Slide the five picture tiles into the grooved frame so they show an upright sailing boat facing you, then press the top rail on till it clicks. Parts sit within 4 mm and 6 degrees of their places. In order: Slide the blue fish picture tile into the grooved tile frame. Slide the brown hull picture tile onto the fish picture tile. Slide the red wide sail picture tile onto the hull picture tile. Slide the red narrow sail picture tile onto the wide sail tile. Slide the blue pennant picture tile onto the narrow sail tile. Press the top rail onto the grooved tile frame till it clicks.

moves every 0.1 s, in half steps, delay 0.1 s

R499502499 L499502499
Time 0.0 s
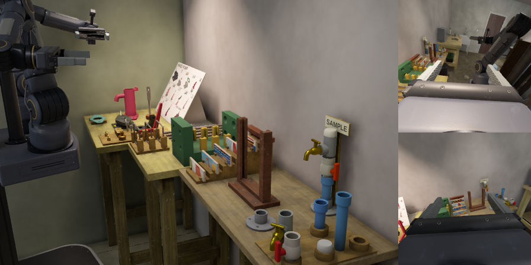C517 R419536554599507516515504401110e348501614 L389532696529507405405490470110e307504716

B499498501
B498492503
B496484507
B494475511
B492467514
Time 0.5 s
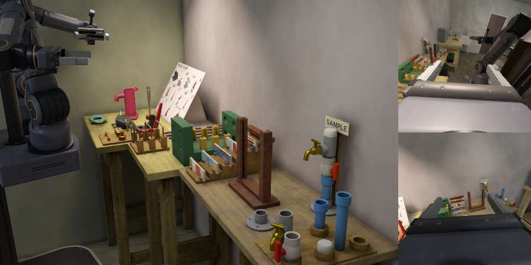C517 R422535551598507517517504401110e349501611 L389532693531507405406490469110e307504712

B491459517
R501504496 B490454520
B488448523
B487443525
B486438527
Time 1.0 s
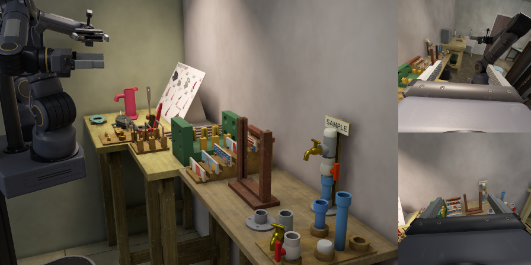C517 R436536535597507524524504403110e358501591 L393532674537507407408490462110e310504690

B485434528
B484431530
B484429531
B485428531
B485430530
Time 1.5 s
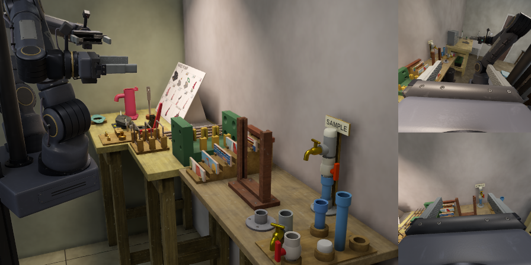C517 R460536512594507534534504406110e376501561 L402532646547507412413490452110e317504654

B485431530
B485433529
B485435528
B486440526
L500502500 B488446523
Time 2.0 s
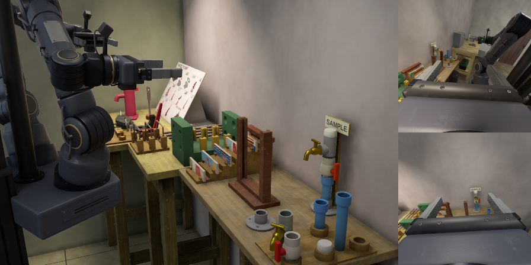C517 R486536493589507544544504410110e397501533 L414532620556507418418490443110e329504618

B489453520
B490458518
B492465515
B494473512
B495481509
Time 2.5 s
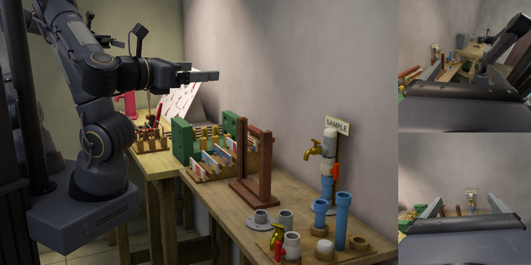C517 R503536482586507550550504414110e413501515 L423532604562507422422490438110e339504595

B497490505
hold
hold
hold
hold
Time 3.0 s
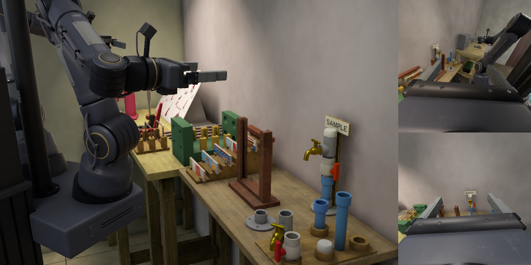C517 R506536481586507551551504414110e417501511 L424532602563507422423490437110e341504590

hold
R501506513496496501460
R501510533492492503460
R503516557484484504460
R506522574479480507460
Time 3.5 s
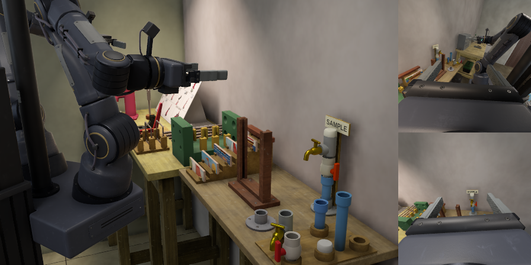C517 R506537486583510554555501416100e416502512 L425532602563507422423490437110e341504590

R506526585475476509460e484510527
R506526591475474509460e493508533
R506526591475474509460e494508531
R506526591475474509472e494508531
R504526589475474509500e493508524
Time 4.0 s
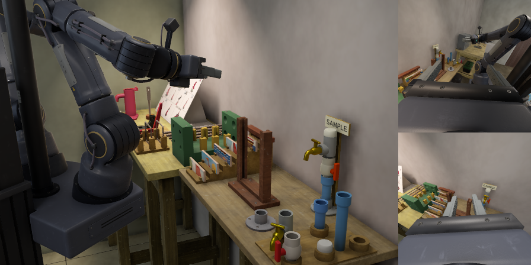C517 R508543509568531567572488432028e412504519 L425532602563507422423490437110e341504590

R506528591472474509500e493506516
R506526591472472509500e494504508
R504526589475472509500e499502504
R504526586475474509500e501498490
R504524586475474509500
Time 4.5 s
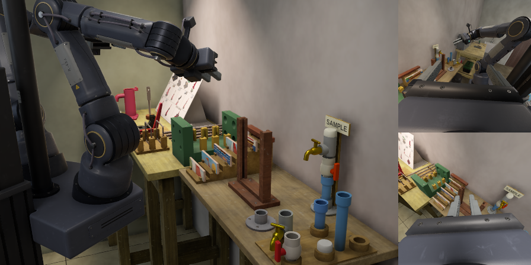C517 R509550534547553571588481456022e411505523 L425532602563507422423490437110e341504590

R506522588475474509500
R506526588475474509500
R506526588475474509500e538488507
R506524585475474509500e545488514
R506522585475474509500e551490517
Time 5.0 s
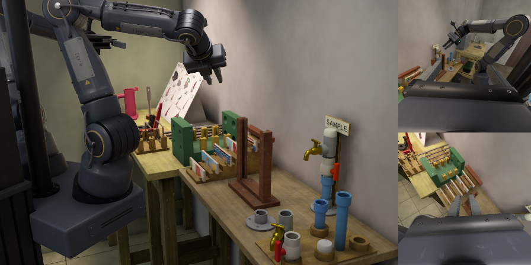C517 R511556557526572564597480483022e417503522 L425532602563507422423490437110e341504590

R506522585475474509500e558492521
R506524585475474509500e561496532
R506524582475472509500e564502544
R504528575475474509500
R506532568475474509500
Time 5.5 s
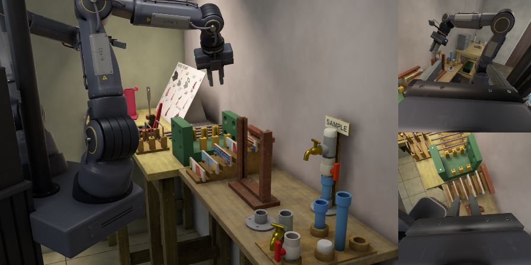C517 R512563580506588548599488511022e432501529 L425532602563507422423490437110e341504590

R504540561473474507500
R503548554476474507500
R500546542483482506500
R500524520494492503500
R499506504500498500500
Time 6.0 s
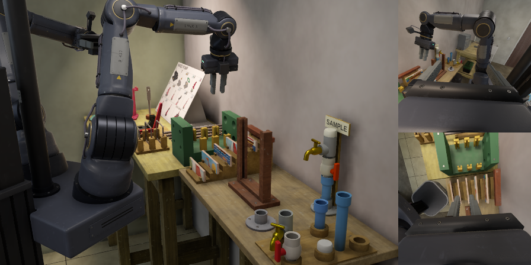C517 R513573594492596528595498532022e446509547 L425532602563507422423490437110e341504590

R500500497
hold
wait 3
R499500496
R499502496
R499502496
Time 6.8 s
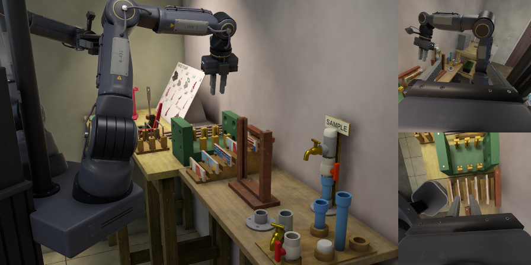C517 R513573594492595529595498532022e446509547 L425532602563507422423490437110e341504590

hold
hold
R500516500
R499528501
R497524500
hold
